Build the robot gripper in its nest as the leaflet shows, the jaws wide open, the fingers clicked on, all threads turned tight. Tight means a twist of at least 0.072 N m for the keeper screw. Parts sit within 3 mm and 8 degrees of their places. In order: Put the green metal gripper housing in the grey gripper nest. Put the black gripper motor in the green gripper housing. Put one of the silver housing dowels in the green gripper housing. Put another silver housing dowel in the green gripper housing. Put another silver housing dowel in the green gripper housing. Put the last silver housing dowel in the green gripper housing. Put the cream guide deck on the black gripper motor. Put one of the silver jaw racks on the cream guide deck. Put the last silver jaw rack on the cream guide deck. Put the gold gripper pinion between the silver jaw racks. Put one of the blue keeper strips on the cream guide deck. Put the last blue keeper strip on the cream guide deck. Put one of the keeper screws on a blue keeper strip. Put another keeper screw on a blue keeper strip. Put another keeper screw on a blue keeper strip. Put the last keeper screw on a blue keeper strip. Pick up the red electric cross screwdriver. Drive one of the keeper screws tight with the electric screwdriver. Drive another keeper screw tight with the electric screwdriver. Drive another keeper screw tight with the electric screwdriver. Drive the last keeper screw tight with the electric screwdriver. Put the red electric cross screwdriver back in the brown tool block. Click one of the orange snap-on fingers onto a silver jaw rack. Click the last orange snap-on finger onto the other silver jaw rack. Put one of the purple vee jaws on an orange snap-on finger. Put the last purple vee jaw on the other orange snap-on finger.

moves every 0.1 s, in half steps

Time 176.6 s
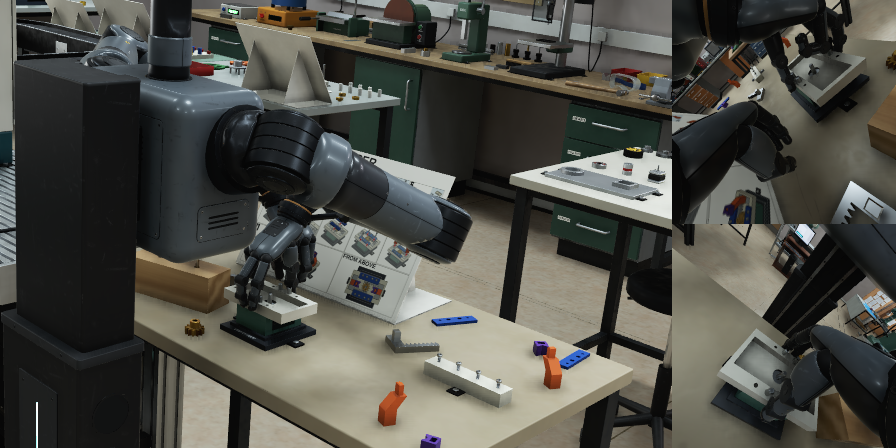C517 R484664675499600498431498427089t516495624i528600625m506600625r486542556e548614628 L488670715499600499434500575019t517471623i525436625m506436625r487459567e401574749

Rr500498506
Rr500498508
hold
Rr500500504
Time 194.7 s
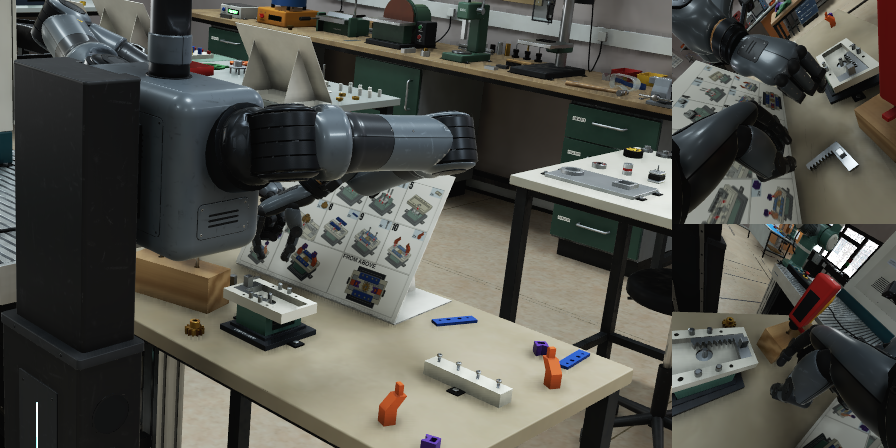C517 R482656707496599489401497510015t517524624i525568625m506544575r487540567e550583641 L471653737500600499409500541019t517471623i525436625m506436625r487459567e374562737

R473522554509552494500 L442456574500460500500
R454522549509552494500 L445460569500462502500
R442524547509552494500 L450468562500466502500
R434524538509548494500 L465482545500474500500
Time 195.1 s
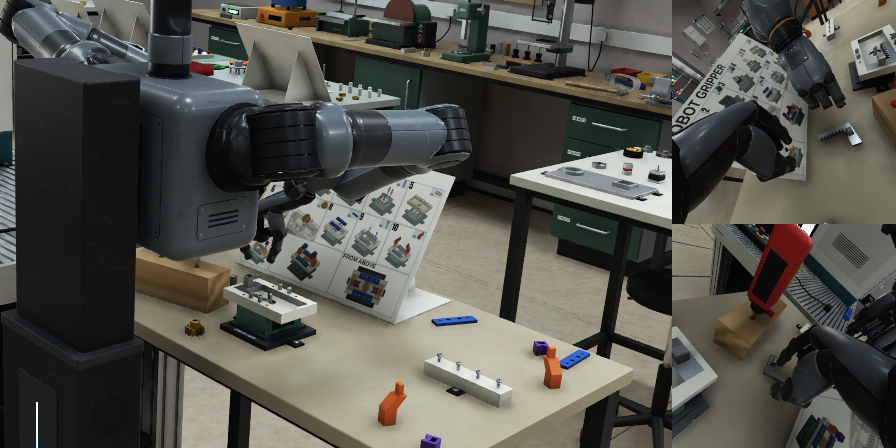C517 R474661718497600495412500547015t517524624i525568625m506544575r487540567e546580647 L460644752500600499401500513019t517471623i525436625m506436625r487459567e362559727

R434524530507540495500 L481494528500484500500
R451520519506526497500 L492500514
R471514509504514499500
R488508502502506500500
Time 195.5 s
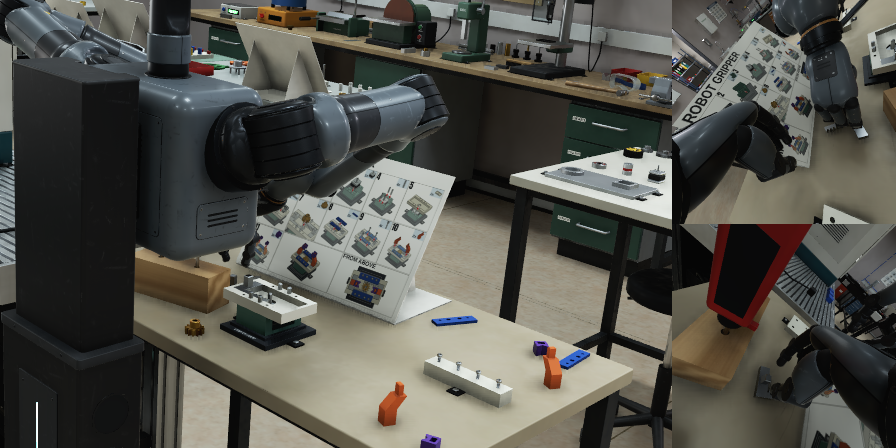C517 R464665723500600499424500565015t517524623i525568625m506544575r487540567e537572656 L457644756500600499400500506019t517471623i525436625m506436625r487459567e361558725

hold
hold
hold
L498500500
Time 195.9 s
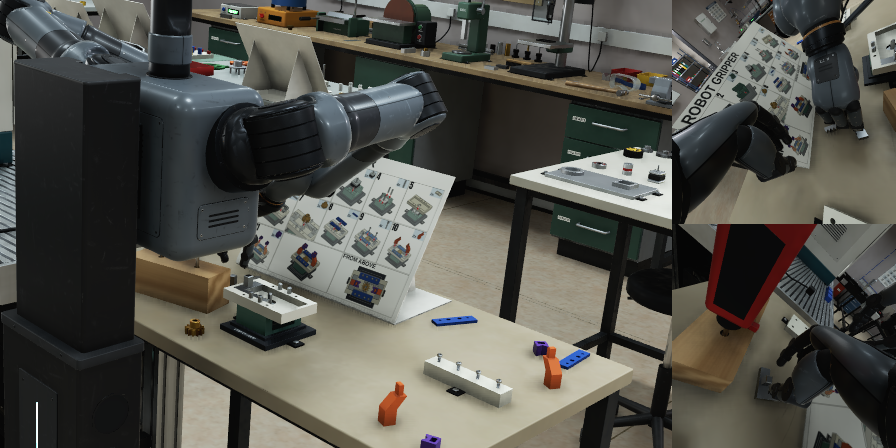C517 R464666723500600499424500566015t517524623i525568625m506544575r487540567e536572656 L457644755500600499400500506019t517471623i525436625m506436625r487459567e361558725

hold
hold
R498502500
hold
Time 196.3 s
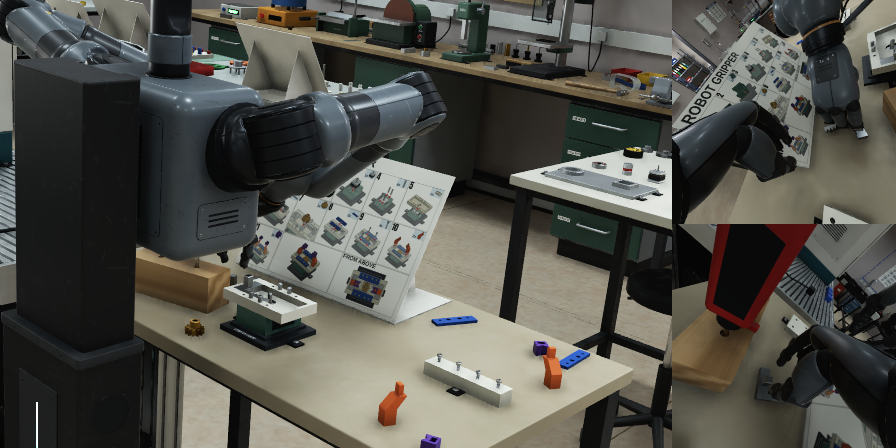C517 R464666723500600499424500565015t517524623i525568625m506544575r487540567e536572657 L457644755500600499400500506019t517471623i525436625m506436625r487459567e361558725

hold
hold
R500508498
R502518498
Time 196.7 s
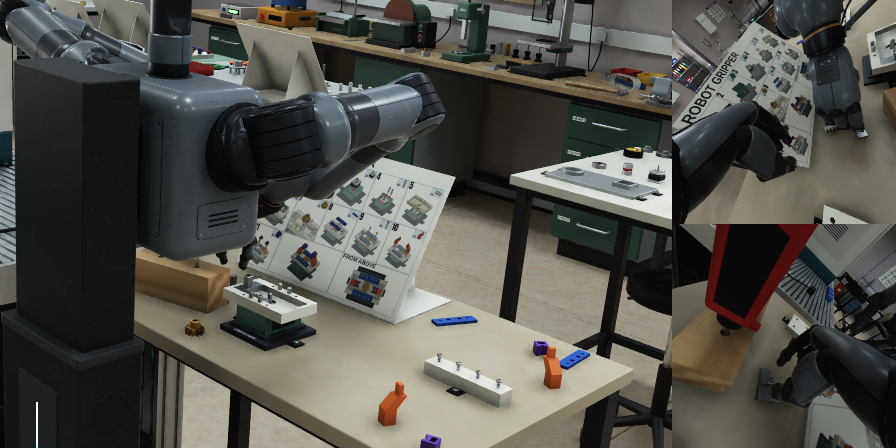C517 R463667723500600499424500565015t517524623i525568625m506544575r487540567e536572657 L457644755500600499400500506019t517471623i525436625m506436625r487459567e361558725

R502530498
R500536500
R498532500
R500520500
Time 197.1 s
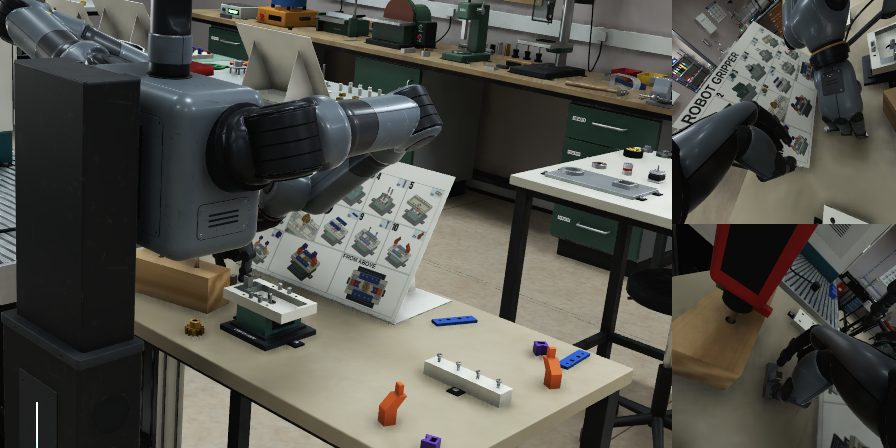C517 R463674723500600499424500565015t517524623i525568625m506544575r487540567e535577658 L457644756500600499400500506019t517471623i525436625m506436625r487459567e361558725

R502510500
R500504498
R500502498
R500500500
hold
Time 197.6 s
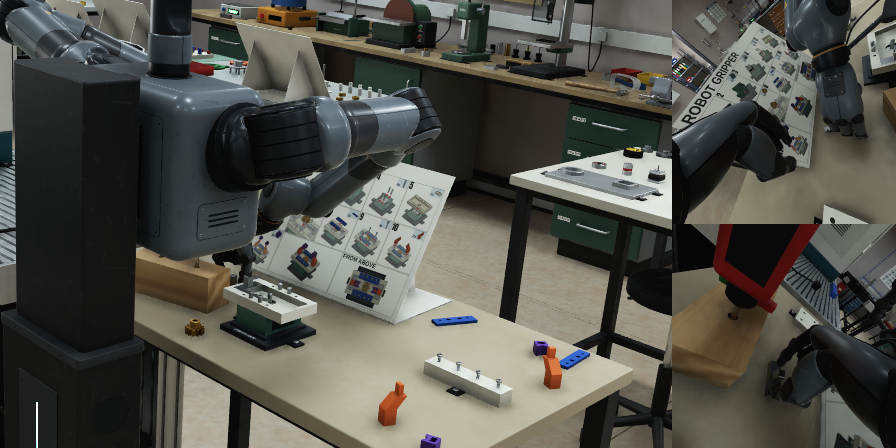C517 R463675723500600499424500565015t517524623i525568625m506544575r487540567e535578658 L457644755500600499400500506019t517471623i525436625m506436625r487459567e361558725

hold
Rt500503500i500496500
Rt500505500i500494500
Rt500505500
Rt500504500i500494500
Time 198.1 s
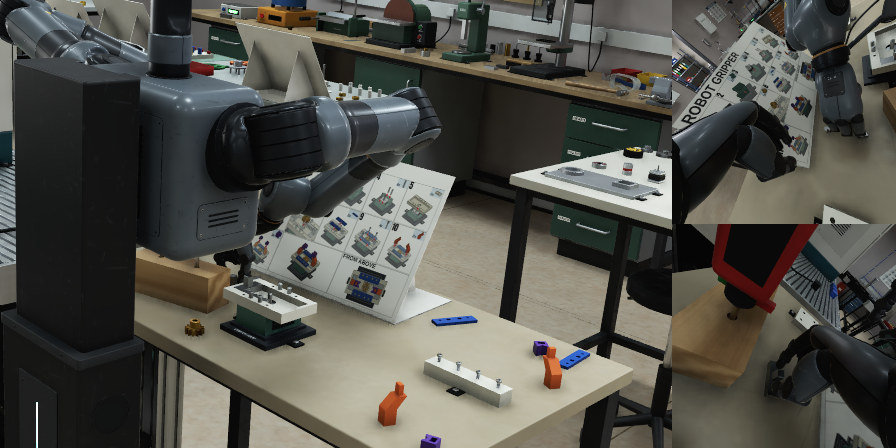C517 R463675723500600499424500565010t517528624i525564625m506544575r487540567e535578658 L457644755500600499400500506019t517471623i525436625m506436625r487459567e361558725

Rt500504500i500494500
Rt500504500i500494500
Rt500504500i500493499
Rt500504500i500493499
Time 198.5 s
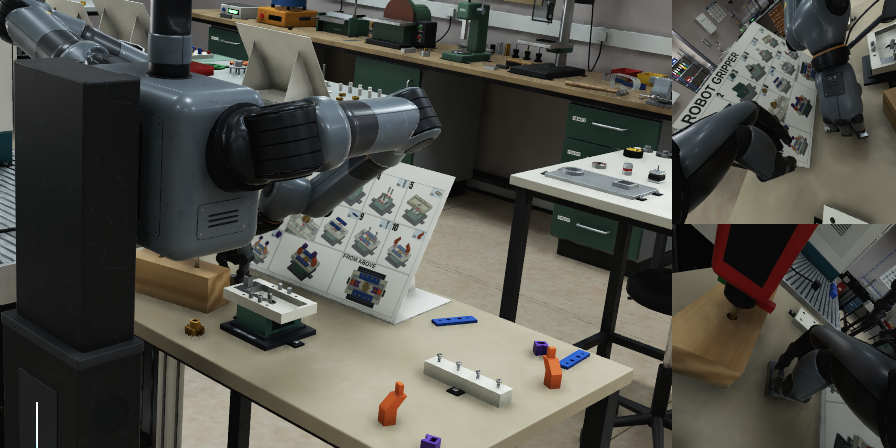C517 R463675723500600499424500565002t517532624i524558626m506544575r487540567e535578658 L457644755500600499400500506019t517471623i525436625m506436625r487459567e361558725

Rt500502500i500496499
Rt501508497i499491496m500500498r500500498
Rt502514495i499486494m500500497r500500497
Rt502516494i499484493
